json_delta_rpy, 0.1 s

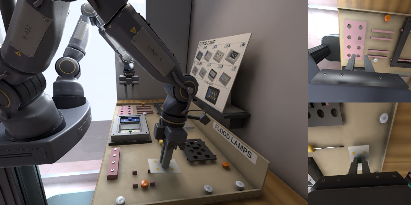R 464 -301 66, -15 -1 -99, 4 -100 1, 12. L 367 252 119, 0 0 -100, 100 0 0, 26. Base. Camera 369 -672 365, 15 94 -30, 99 -15 2

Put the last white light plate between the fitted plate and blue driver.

{"right": {"position": {"x": -6.2, "y": 21.4, "z": 2.3}, "rotation": {"roll": -0.2, "pitch": -0.3, "yaw": -0.2}, "grip": 0.08}}
